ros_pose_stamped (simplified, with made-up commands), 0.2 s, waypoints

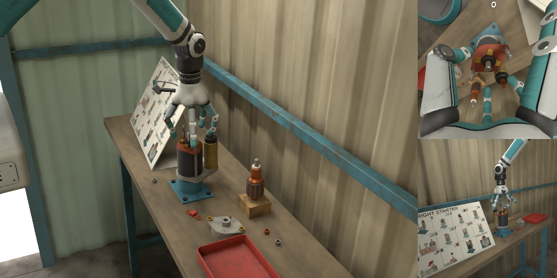R 627 199 209, 0 -1 -100, 100 -8 0, 89, tips 0 -53 147, 113 -37 129, 31 42 146, -31 42 146, -112 -36 130. Camera 133 -825 757, 42 78 -45, 88 -47 0
pose: {position: {x: 0.6267, y: 0.1985, z: 0.2086}, orientation: {x: 0.736, y: 0.677, z: -0.003, w: 0.004}}
gripper: {position: 0.0891}
thumb: {thumb_x: 0.0000, thumb_y: -0.0528, thumb_z: 0.1468}
index: {index_x: 0.1128, index_y: -0.0366, index_z: 0.1291}
middle: {middle_x: 0.0307, middle_y: 0.0424, middle_z: 0.1464}
ring: {ring_x: -0.0306, ring_y: 0.0425, ring_z: 0.1463}
little: {little_x: -0.1116, little_y: -0.0362, little_z: 0.1304}

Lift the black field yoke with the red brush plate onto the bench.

pose: {position: {x: 0.6232, y: 0.2050, z: 0.1666}, orientation: {x: 0.736, y: 0.677, z: -0.002, w: 0.001}}
gripper: {position: 0.0897}
thumb: {thumb_x: 0.0000, thumb_y: -0.0526, thumb_z: 0.1468}
index: {index_x: 0.1129, index_y: -0.0366, index_z: 0.1290}
middle: {middle_x: 0.0311, middle_y: 0.0428, middle_z: 0.1464}
ring: {ring_x: -0.0311, ring_y: 0.0428, ring_z: 0.1464}
little: {little_x: -0.1129, little_y: -0.0366, little_z: 0.1288}
